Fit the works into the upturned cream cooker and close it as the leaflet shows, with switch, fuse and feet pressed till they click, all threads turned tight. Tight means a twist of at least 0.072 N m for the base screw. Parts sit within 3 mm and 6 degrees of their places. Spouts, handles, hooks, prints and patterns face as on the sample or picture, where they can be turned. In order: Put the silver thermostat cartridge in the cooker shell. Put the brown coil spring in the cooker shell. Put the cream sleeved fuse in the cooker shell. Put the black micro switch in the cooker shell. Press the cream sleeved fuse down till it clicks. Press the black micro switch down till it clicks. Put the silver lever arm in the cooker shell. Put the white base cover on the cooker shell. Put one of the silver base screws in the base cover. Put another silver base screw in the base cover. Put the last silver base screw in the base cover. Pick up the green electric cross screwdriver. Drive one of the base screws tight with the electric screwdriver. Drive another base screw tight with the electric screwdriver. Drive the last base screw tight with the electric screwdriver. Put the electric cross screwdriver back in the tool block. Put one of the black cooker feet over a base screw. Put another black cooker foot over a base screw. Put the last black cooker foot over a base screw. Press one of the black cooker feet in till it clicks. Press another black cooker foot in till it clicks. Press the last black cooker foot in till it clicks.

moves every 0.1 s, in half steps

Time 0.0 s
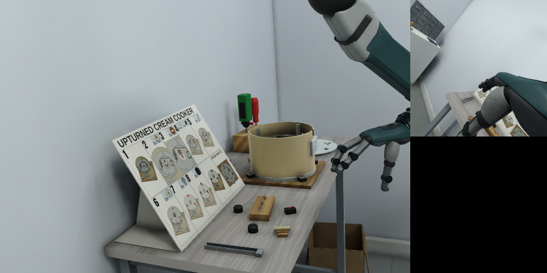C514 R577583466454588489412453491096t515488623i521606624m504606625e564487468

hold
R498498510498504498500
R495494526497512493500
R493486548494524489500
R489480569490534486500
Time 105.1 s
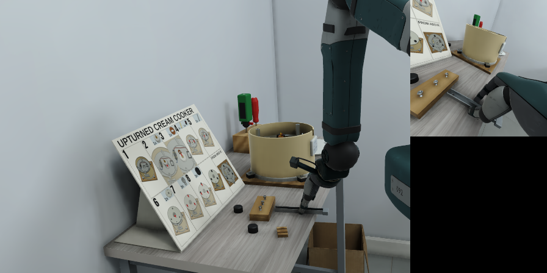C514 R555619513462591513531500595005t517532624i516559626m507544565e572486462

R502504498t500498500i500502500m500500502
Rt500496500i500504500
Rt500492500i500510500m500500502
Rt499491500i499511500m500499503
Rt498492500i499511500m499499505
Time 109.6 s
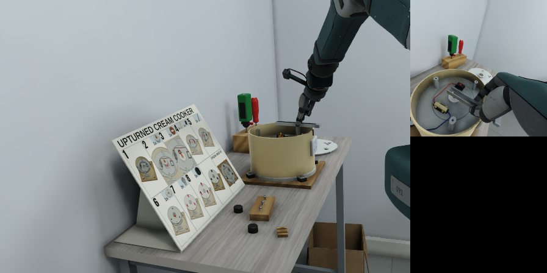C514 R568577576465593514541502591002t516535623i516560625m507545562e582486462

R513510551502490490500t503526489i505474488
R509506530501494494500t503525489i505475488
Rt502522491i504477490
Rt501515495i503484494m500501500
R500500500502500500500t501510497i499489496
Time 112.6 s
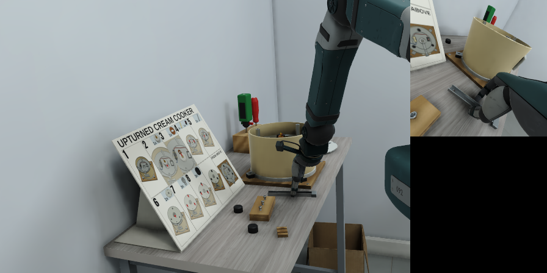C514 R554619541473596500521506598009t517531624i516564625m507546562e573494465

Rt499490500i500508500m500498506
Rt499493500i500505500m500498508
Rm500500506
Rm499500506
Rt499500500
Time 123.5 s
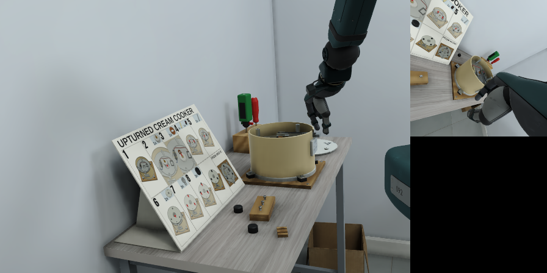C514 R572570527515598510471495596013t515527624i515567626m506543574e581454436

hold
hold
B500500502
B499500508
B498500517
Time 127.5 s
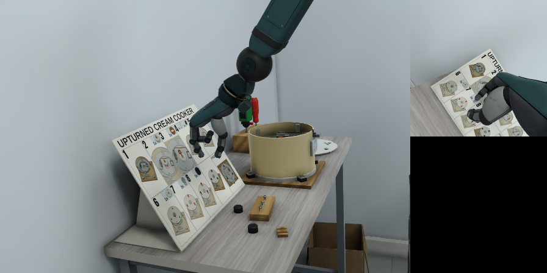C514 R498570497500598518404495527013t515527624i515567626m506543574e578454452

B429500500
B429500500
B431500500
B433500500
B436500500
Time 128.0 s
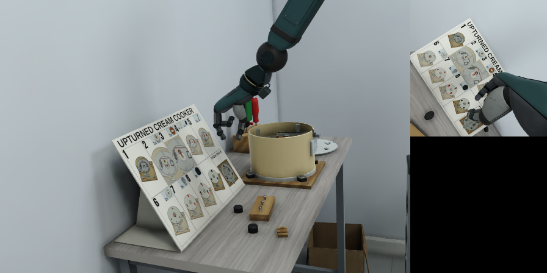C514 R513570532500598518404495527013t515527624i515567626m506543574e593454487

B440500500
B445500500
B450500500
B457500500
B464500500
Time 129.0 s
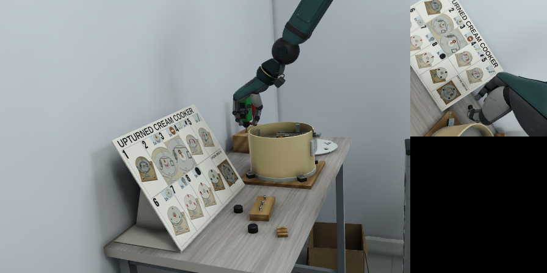C514 R527570565500598518404495528013t515527624i515567626m506543574e608454523

B499500480
R502498502 B497500467
R501498504 B495500455
R502500502 B494500446
B494500437
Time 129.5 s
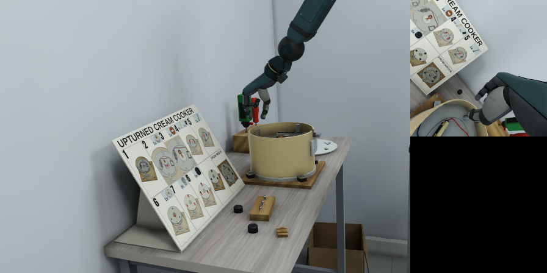C514 R538570587503598518410495542013t515527624i515567626m506543574e611454532

R500500500 B493501431
B492501426
R502500502 B492501425
B493501424
R500500500500500500500 B493501426
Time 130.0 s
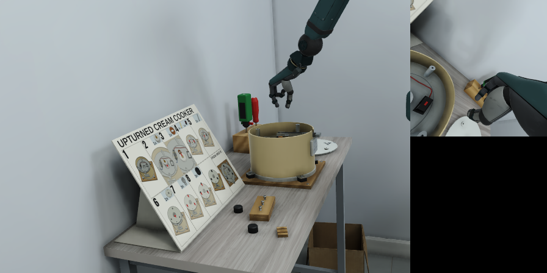C514 R563570619507598516423495564013t515527624i515567626m506543574e620454548

B493501431
B493501438
B494500446
B495500455
R498500498 B497500466
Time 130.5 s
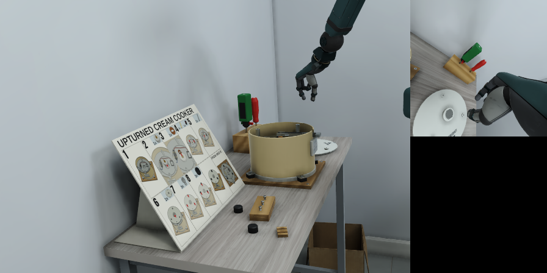C514 R592570641511598514441495580013t515527624i515567626m506543574e630454559

B498500478
B499500490
R498498500
hold
hold
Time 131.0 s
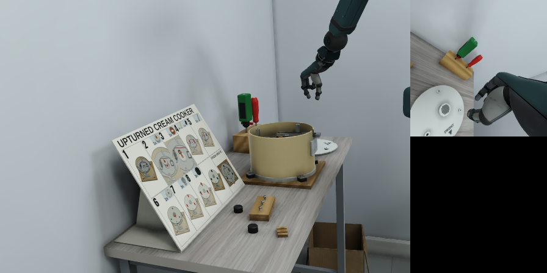C514 R595570643511598514443495582013t515527624i515567626m506543574e632454560

hold
R500512502502496498500t500496500i500504499
R497526504505492495500t500484500i500516499
R495544507508486491500t500484500
R492558509510480488500
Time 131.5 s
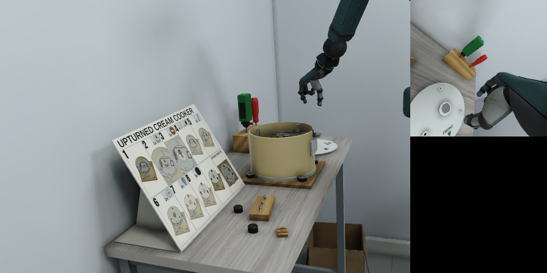C514 R595575644514597518438494578031t515515625i515579625m506543574e631457563

R492572511513476484500
R490582510515474483500
R490588510516472481500
R490586512516474481500
R492574511515478484500
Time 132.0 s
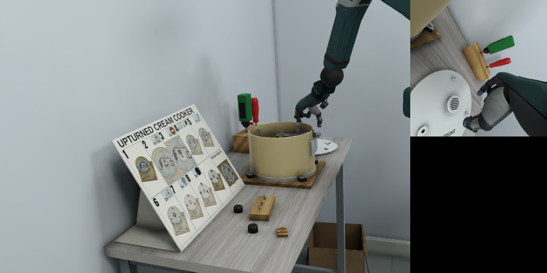C514 R593599649524590537419498559038t515511624i515583625m506543574e624472576

R493562507513480486500
R495546503510486490500
R495528503507492495500
R498514502503496496500
hold
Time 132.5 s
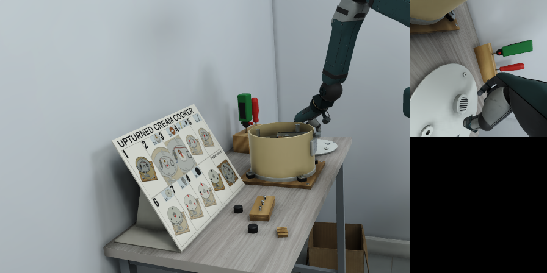C514 R592608650526585545414500550038t515511624i515583625m506543574e621481581

R500500500500500500500
hold
R500502498
R500512500
R500522500
R500528500
R498530500
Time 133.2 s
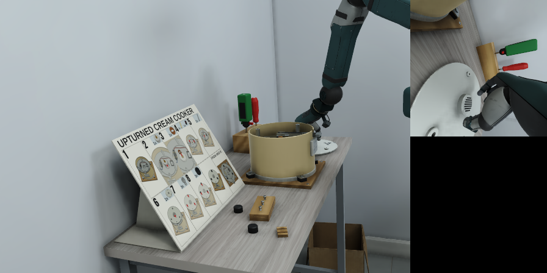C514 R592611650526585545414500550038t515511624i515583625m506543574e620485582

R498526500
R500520500
R500512500
hold
hold
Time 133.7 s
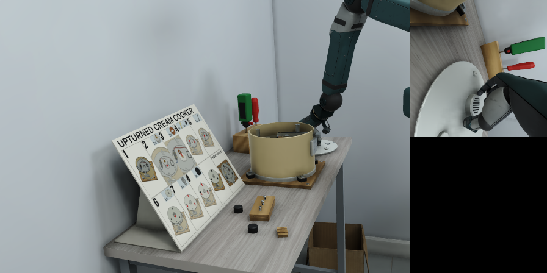C514 R591617650526585545414500550038t515511624i515583625m506543574e619489584

hold
Rt500506500i500494500
hold
Rt500506500
Rt500504500i499496500
Rt500503500i499496500
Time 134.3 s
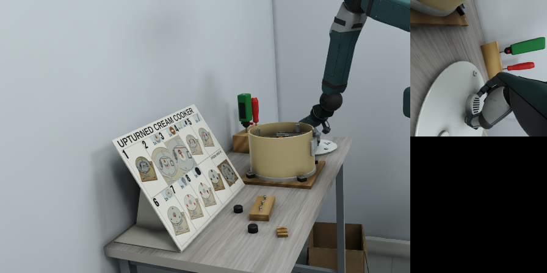C514 R591617650526585545414500550029t515516624i515577625m506543574e619489584

Rt500503500i500496501
Rt501500500i501500500
Rt501510499i501491499m501500499
Rt502520496i502481496m501500497
Rt502526493i503475493
R500498500m500500497
R502494500498504502500t502527493i503474493m500500497
R502492502493508505500m500500497
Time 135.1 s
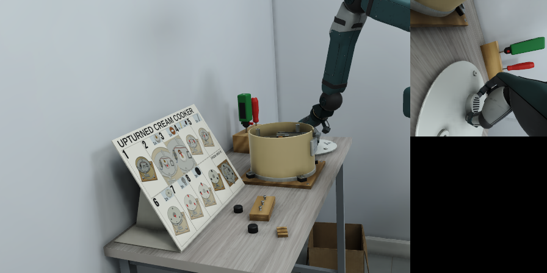C514 R591616650526586544414500551024t515520624i516574625m507543570e619488584

R502494502486514508500m500500497
R499496504484518511500
R499496504483522513500m500500497
R501496504483524513500
R501496504483524513500m500500497
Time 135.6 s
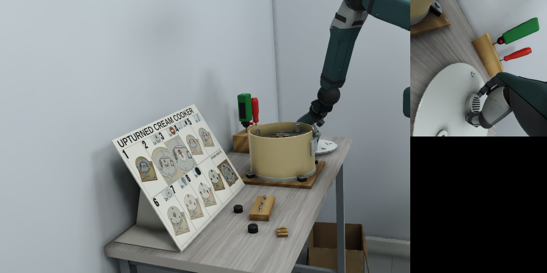C514 R592616651523594527424500565024t515520624i516574625m507543565e621487584

R501498504485524516500
R502500502487526516500
R502498502487526516500m500501499
R504498503487526516500
R504498503489526516500
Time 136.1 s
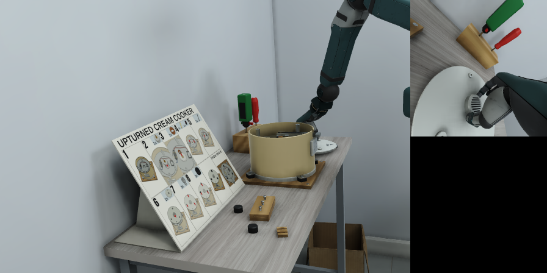C514 R592615651513599510442500582024t514520624i516574625m507544563e622487584

R502500500489526516500
R502500502491526517500
R502500500491528517500
R502500500492528519500
R502500500495526517500t505526493m500501500
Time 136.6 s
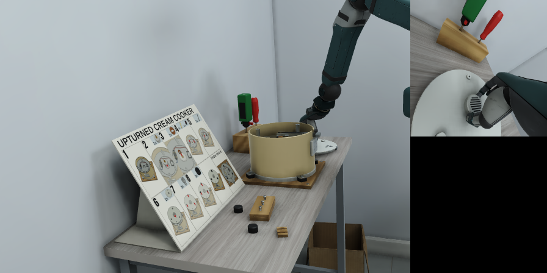C514 R592615651498600500465500594025t514520624i516574625m507544563e623487585

R504500501495526517500
R504500499494528519500
R502500498496528520500
R502500498496526520500
R502502498498524520500
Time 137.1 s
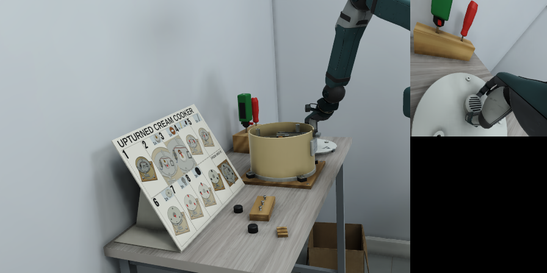C514 R592615651480598498489500599025t516520624i515574625m507545563e625487585

R502504498499522518500
R502504498499518516500
R500504500500514512500
R500504498501508508500t501514497i501486497
Rt500501500i500499500
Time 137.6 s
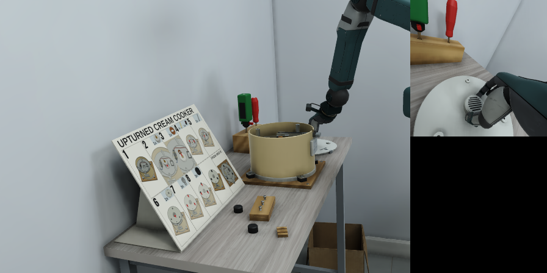C514 R593616651468595501504500600025t516520624i515574625m507545563e625488586

Rt500498500i500502500
Rt500496500i500504500
Rt500492500i500508500m500499503
Rt500491500i500508500m500499507
R500500500i500504500m500498507
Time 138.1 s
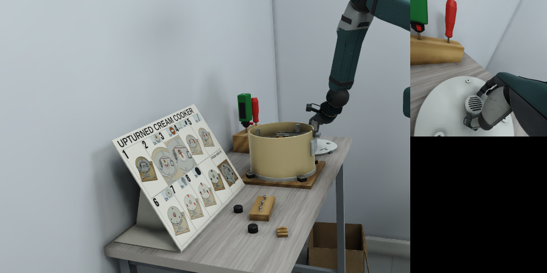C514 R593616651467594502505500600037t516512624i515582625m507544566e625488586

Rt499497500m500499507
Rt500501500
Rt500502500m500501503
Rt500503500
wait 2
R500500502t499500500
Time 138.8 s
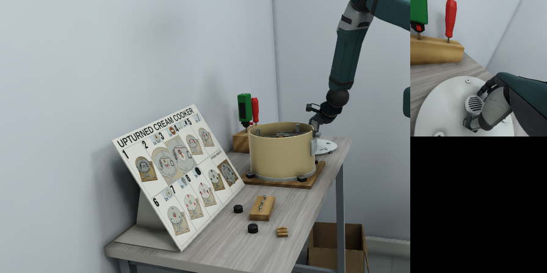C514 R593616651467594502505500600038t516511624i515583625m507544574e625488586

R499502504500502502500
hold
hold
Rt500505500i500495500
hold
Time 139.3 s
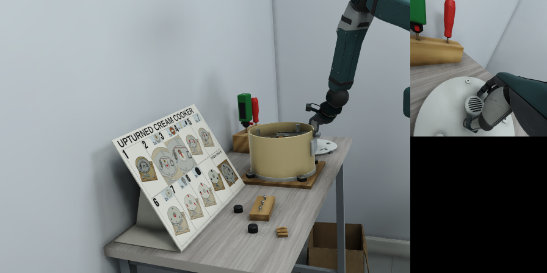C514 R592616651467594502506500600036t515511624i515580625m507544574e625488586

Ri500495500
Rt500504500i500495500
Rt500504500i500495500
Rt500504500i500495500
Rt500504500i500495500
Rt500505500i500500499
Rt500504499i500495499
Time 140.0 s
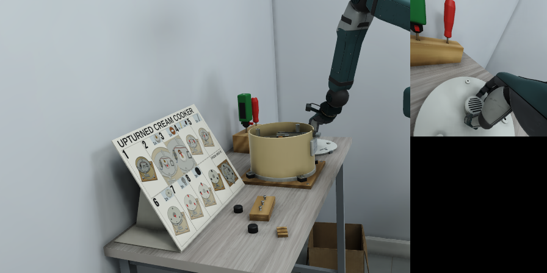C514 R592616651467594502506500600028t516516625i515574625m507544574e625488586

Rt501514498i502486497m500500498
Rt501523495i503476494m500500497
Rt501526494i503474493m500500497
R502498500t501526494m500500497
R502486500i503474493m500500497
R500470500t502524495i504478494m500500497
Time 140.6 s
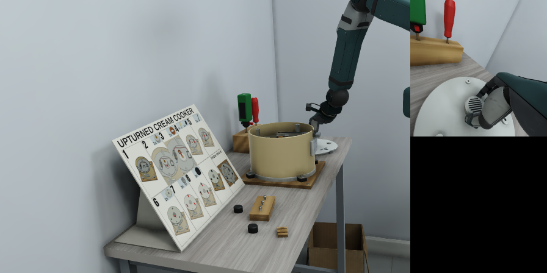C514 R592616651467594502506500600026t515517624i514571625m507544570e625488586

R499454496t501516498i503485497m500500497
R495440493500498500500t501512498i502489498m500500497
R488426486500496498500t501515498i501486497m500500497
R484416477500494498500t501518497i501483496m500500497
R483408470500494498500t502521496i502480495
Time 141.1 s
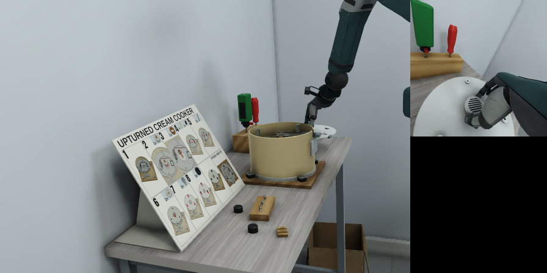C514 R591601649467594501504500600026t515517625i515572626m507544565e627474578

R481404470500492498500t502523495i503478494m500501498
R478404467498492498500t502526494i503476493
R473408460498490498500t502527493i503475492
R467418449498488498500
R459430437500484498500
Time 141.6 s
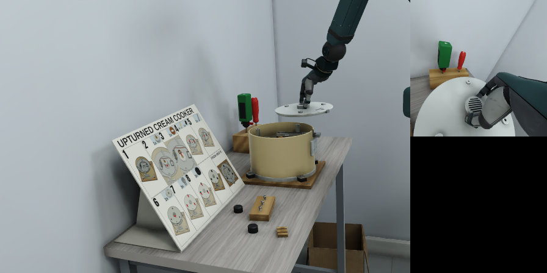C514 R584574638469595498494500600026t515518624i514572625m507545563e629456561

R451452426501480496500
R444472416499476496500
R441488412499476496500
R439496411501474496500
R441500412501474496500
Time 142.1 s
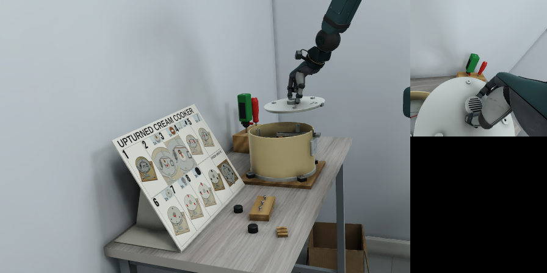C514 R571567616474596493473499596026t515518624i514572625m507545563e628448548

R444500416501476496500
R452502428500478498500
R462506442500482498500
R474514463
R485520481498496500500
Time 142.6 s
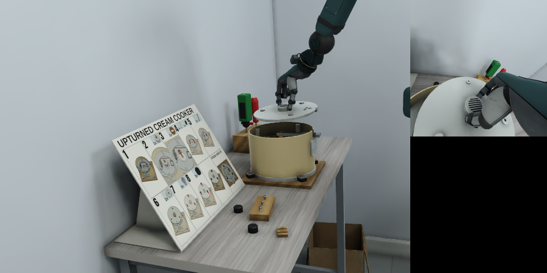C514 R561568599478597490457499590026t515518624i514572625m507545563e624447542

R493516493
R496506497500498500500
hold
hold
R494506489500500502500
